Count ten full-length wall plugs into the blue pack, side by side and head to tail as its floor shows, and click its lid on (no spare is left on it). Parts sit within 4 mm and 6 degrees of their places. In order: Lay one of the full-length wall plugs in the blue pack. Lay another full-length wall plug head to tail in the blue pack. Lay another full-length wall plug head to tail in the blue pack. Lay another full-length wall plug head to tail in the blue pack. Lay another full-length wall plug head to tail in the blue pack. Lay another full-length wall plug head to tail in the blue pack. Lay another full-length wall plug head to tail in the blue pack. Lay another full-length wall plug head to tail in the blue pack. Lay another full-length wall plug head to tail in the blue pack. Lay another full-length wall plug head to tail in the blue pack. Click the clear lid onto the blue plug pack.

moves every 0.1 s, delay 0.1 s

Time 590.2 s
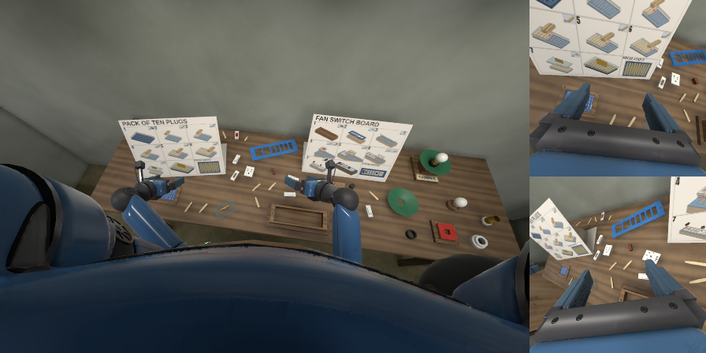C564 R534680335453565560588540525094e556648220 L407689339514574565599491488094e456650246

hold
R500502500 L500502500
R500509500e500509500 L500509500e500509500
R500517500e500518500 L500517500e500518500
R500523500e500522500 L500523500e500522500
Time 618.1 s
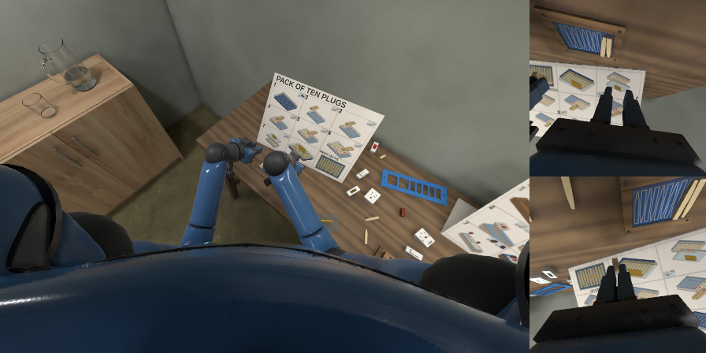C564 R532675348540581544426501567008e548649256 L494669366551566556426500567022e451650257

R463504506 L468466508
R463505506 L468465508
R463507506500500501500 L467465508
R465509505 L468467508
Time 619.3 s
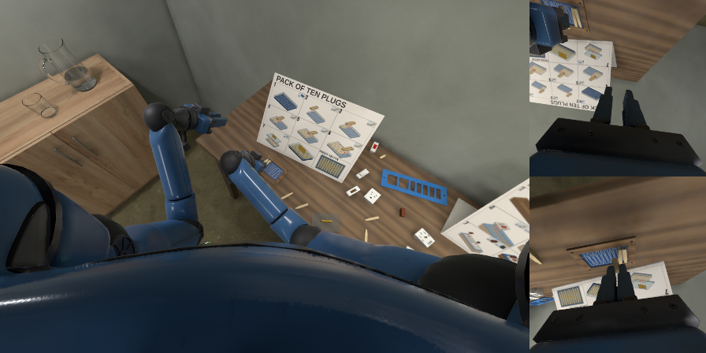C564 R501683353539581544426500567008e532642269 L465639373551566556426500567022e446647276

R506505503495500505500
R512511505490500509500
R512512507489500510500
R508511506491500508500
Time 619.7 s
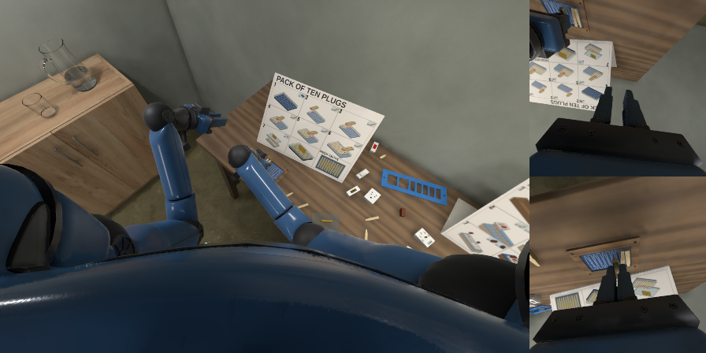C564 R504686354532588535426500567008e534642270 L465639373551566556426500567022e446647276

R504510504
R502509502499500501500
R500506501
R499503502
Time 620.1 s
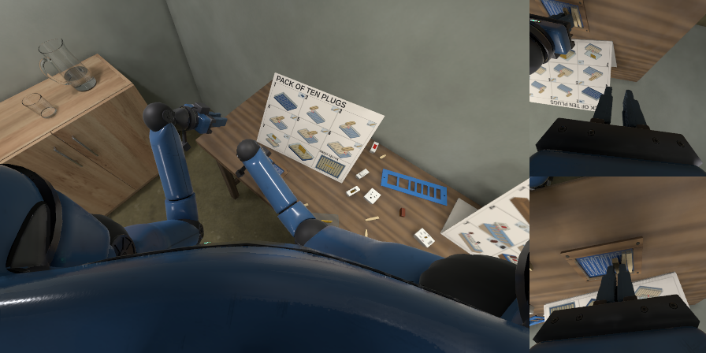C564 R506690356527592530426500567008e535642273 L465639373550566556426500567022e446647276

R499501503
R499500504
R500501503
R500502500
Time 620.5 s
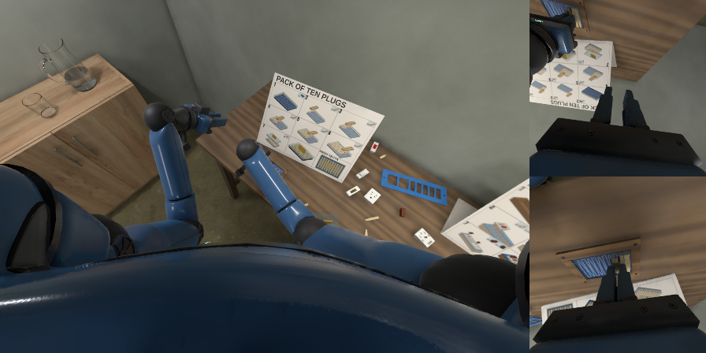C564 R505691357527592530426500567008e535641274 L465639373550566556426500567022e446647276

R501502500
R501502500500500500506
hold
hold
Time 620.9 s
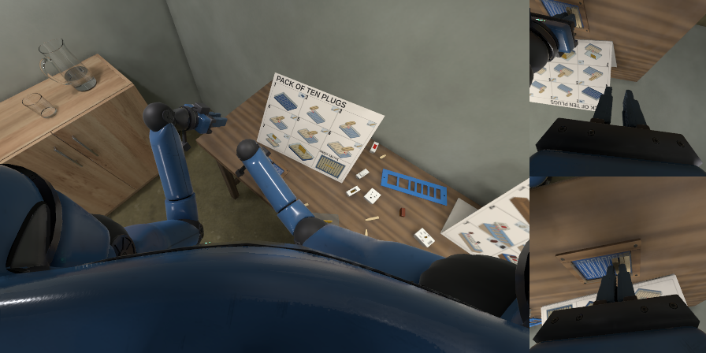C564 R505692357527592530426500567008e535641274 L465639373550566556426500567022e446647276

hold
hold
hold
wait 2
R506487499 L505503495500501500500
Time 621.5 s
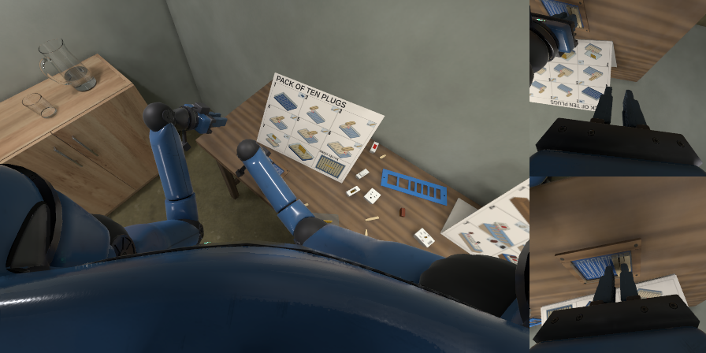C564 R505692358527592530426500567014e535641274 L465639373550566556426500567022e446647276

R514475497 L511506490499502500500
R528472494 L517509486499503501500
R541474492500499500500 L521511483499504501500
R548476492501495499500 L522512481499504501500
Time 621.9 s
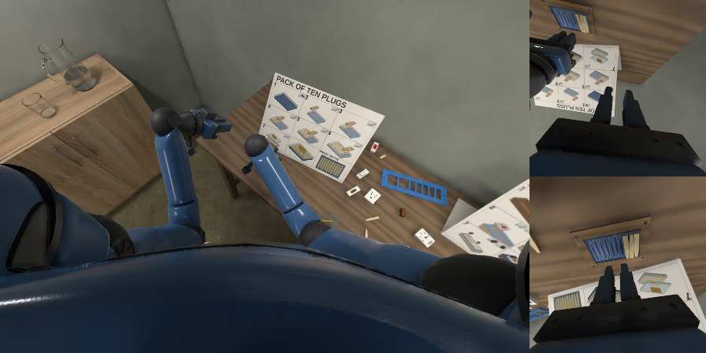C564 R514682356526592530425500567014e538643271 L471642368552567554428500570022e448648272

R550478493502489498515 L522512481499504502500
R549479493503482497500 L521513481498504502500
R548479494504476497500 L521512482498504501500
R548479494505474497500 L521511482499504501500
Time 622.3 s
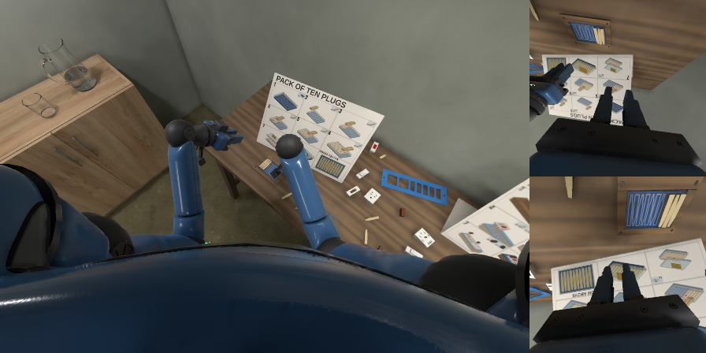C564 R536672353521590539413499549027e549648262 L480648360553569549433500574022e450650265

R547479494505474497500 L521512481499504502500
R546480494505474498500 L521513481498505502500
R546480494506473499500 L521512482498505501500
R547480494506473499500 L521512483499504501500
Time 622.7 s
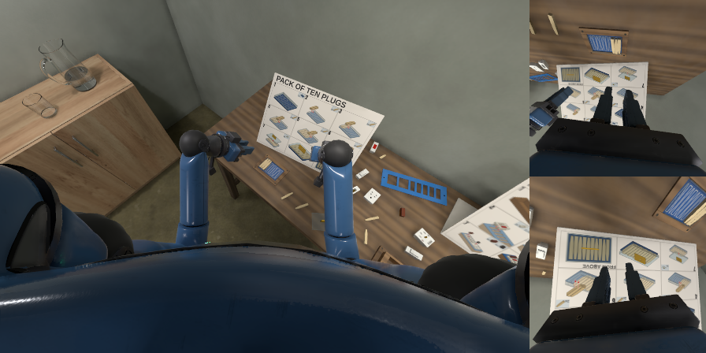C564 R557663350505586551401499511029e557650251 L490653352555571544438500578022e451650258

R547480494505474499500 L521512483499504501500
R547480494504478500500 L521512482499504502500
R548481495504482500500 L520512482499504502500
R550483496502490500500 L521512482498504501500
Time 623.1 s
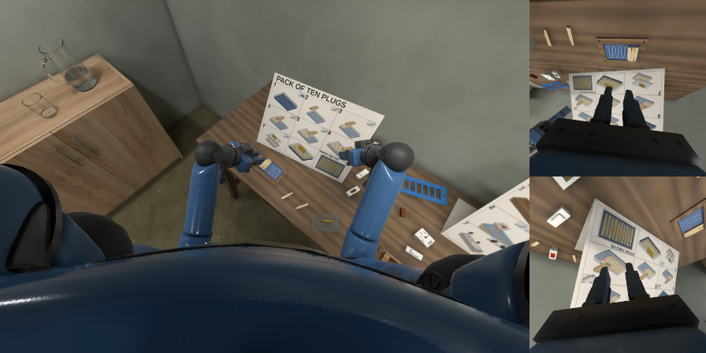C564 R578654347485582556403499474029e561650251 L499659344555573539443499582022e450651252

R551485496500497500500 L521512482498504501500
R552486497 L521512481499504502500
R552487499500500499500 L520512482499504502500
R553491503 L520512482499505501500
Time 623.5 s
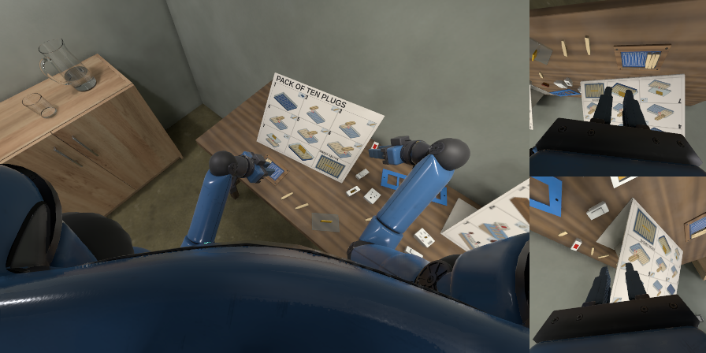C564 R601647346481581556405499468029e571647260 L509664336556576534448500585022e449650248

R551497509 L521512482499505501500
R544508518 L521512482499504502500
R534520527 L521512483499504502500
R518531533 L520512482499504501500
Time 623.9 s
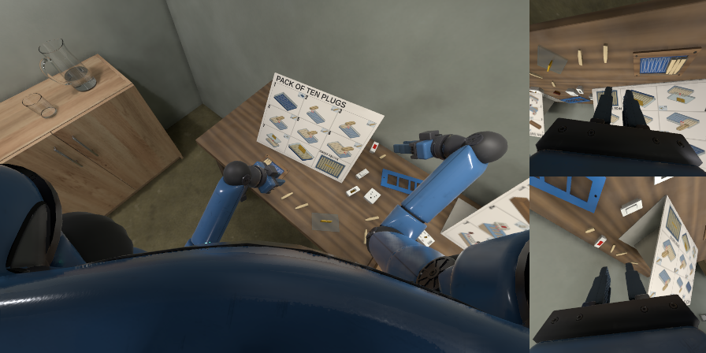C564 R621649351481581556405499468029e584642268 L518670328556578530453500588022e447650246

R502537537 L520512482499504501500
R491539537 L520513482499504502500
R485539536 L520512482499504502500
R481537534 L520512482499505502500
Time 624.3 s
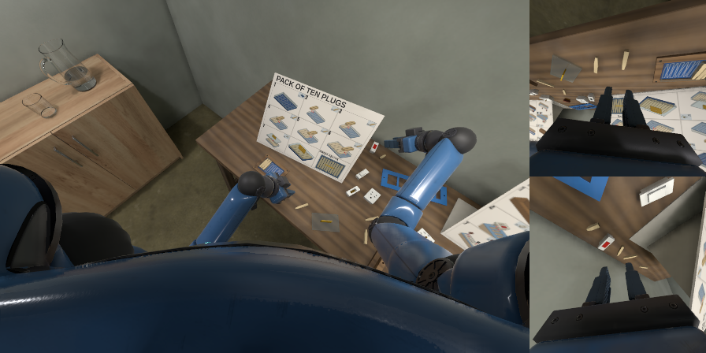C564 R622664367481581555405499468029e586639274 L527675320555580525459500591022e446650246

R480535531 L520512483499504502500
R482527525 L517510485499503501500
R485519519 L513507488499503501500
R489512512 L509505492
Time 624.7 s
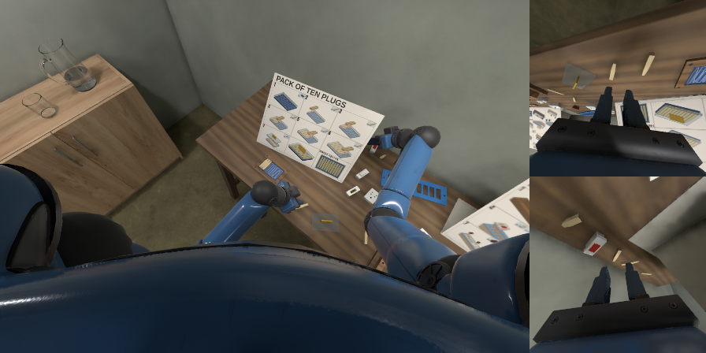C564 R616677378481581556405500468029e583638279 L535680314554581522463500593022e446650248

R493507506 L505503495500501500500
R497502503 L502501497500501500500
R499500501
hold
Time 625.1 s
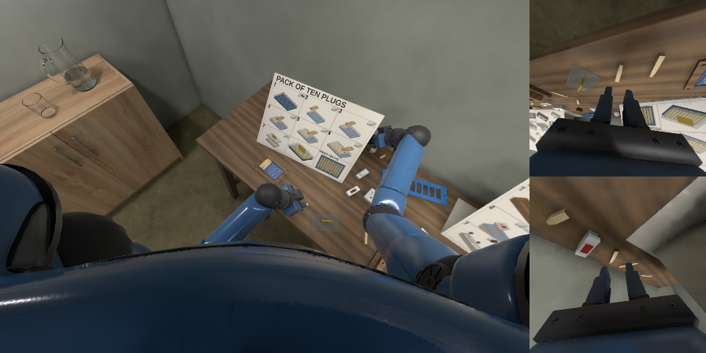C564 R613680382481581556405500468029e582637281 L537682311554582520466500594022e446650248

hold
L505507502
L511515503500501500500
L513519503
L513519504500501500500
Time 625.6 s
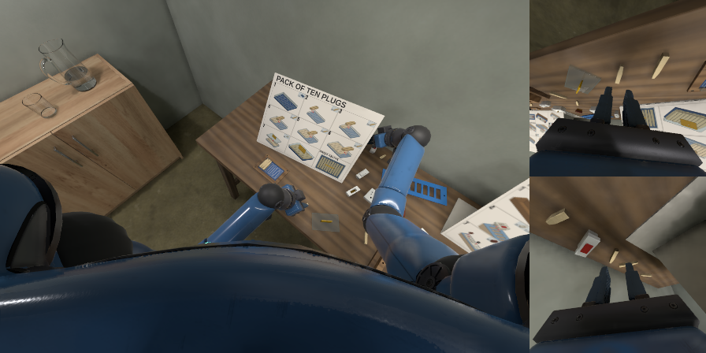C564 R613680382481581556405500468029e582637281 L540685312554582519466500594022e448650250

L511516504
L508512502
L505507501
L502503501
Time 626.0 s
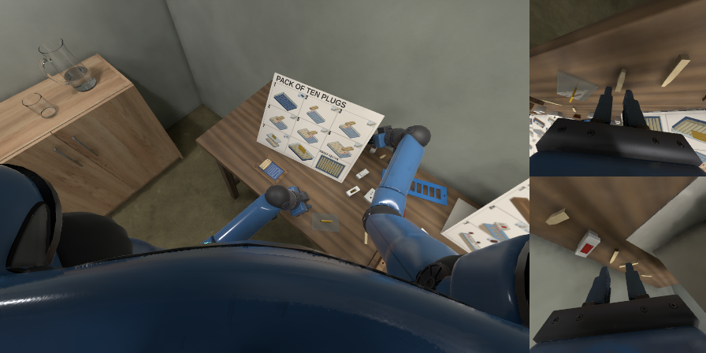C564 R613681382481581556405500468029e582637281 L545692313554582519467500594022e451651252

hold
L500500500
L500500500500500500485
hold
hold
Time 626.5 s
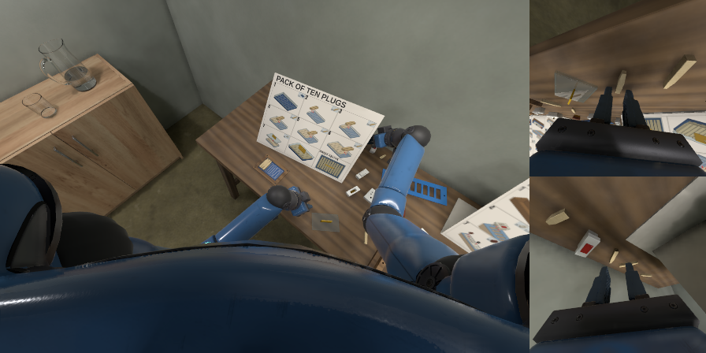C564 R613680382481581556405500468029e582637281 L545693314554582519467500594022e451651252

hold
hold
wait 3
L498486502500498500500
L494473507500496500500
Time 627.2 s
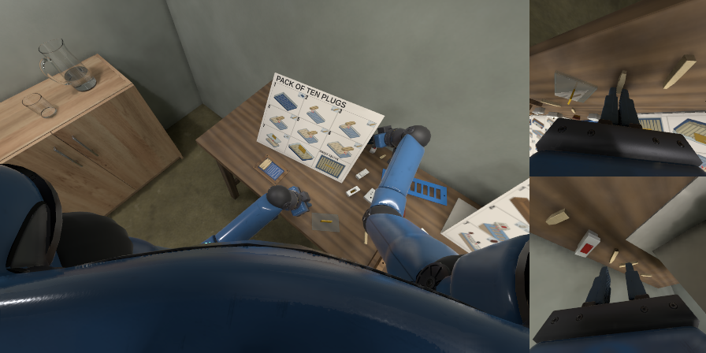C564 R613680382481581556405500468029e582637281 L545693314554582519467500594008e451651253

L484469518500492500500
L474471529500489500500
L468478537500487500500
L465486540500487500500
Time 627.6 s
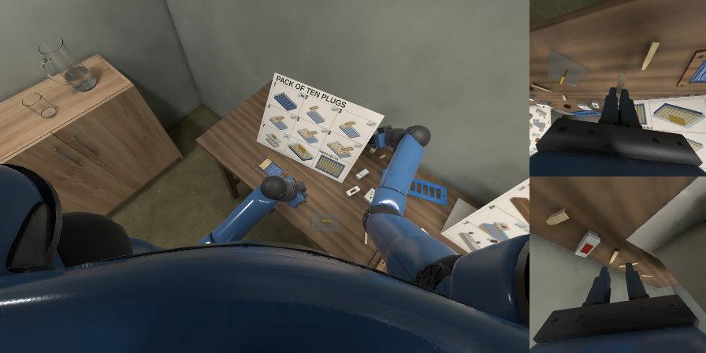C564 R613680382481581556405500468029e582637281 L538681321552582525457500590008e451651253

L464492541500487500500
L463496542500487501500
L463501542500487501500
L464506540500488500500
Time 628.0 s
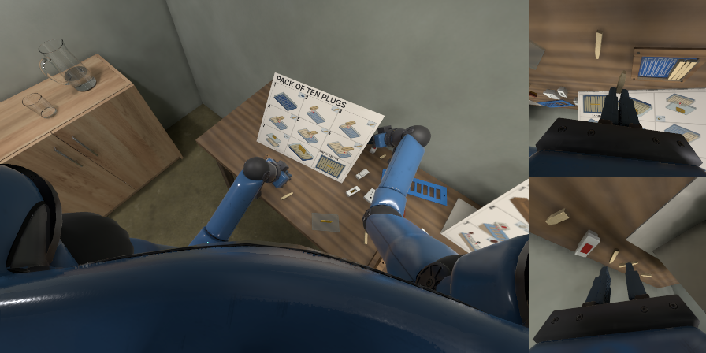C564 R613680382481581556405500468029e582637281 L522676339546582534440500580008e453650255

L470510533500489500500
L477513525501491501500
L485512516501494501500
L492508508500496500500
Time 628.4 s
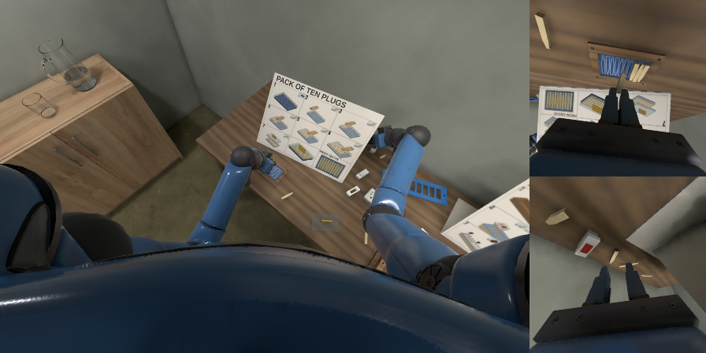C564 R613680382481581556405500468029e582637281 L510680353541582540429501570008e454650259

L497504503
hold
hold
L506504505506500495500
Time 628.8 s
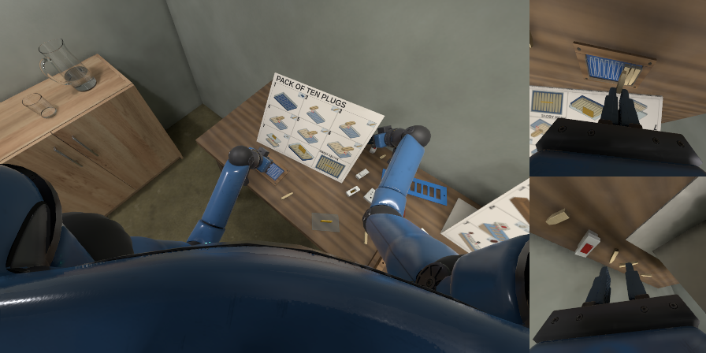C564 R613680382481581556405500468029e582637281 L507683356538582542425500567008e454650259

R500500501 L512507510511501491500
R499504504500501500500 L511509509512500491500
R499509507 L508509507510500492500
R499513509500501500500 L504509504506500495500
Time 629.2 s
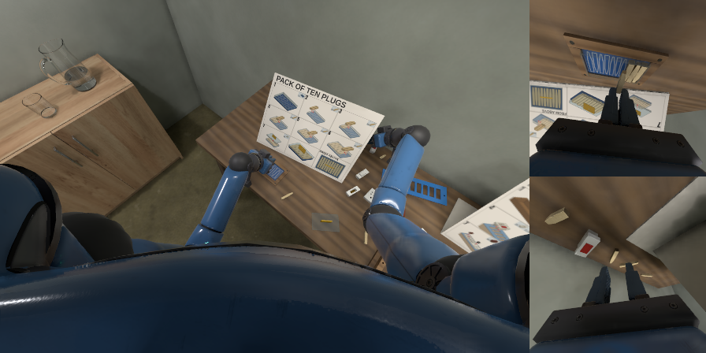C564 R613681383482581556405500469029e582637282 L511686360546572552426500567008e452650256

R498515511 L500509501502500498500
R497517512500501500500 L498507499
R497516512 L496504498
R497513510 L497502499
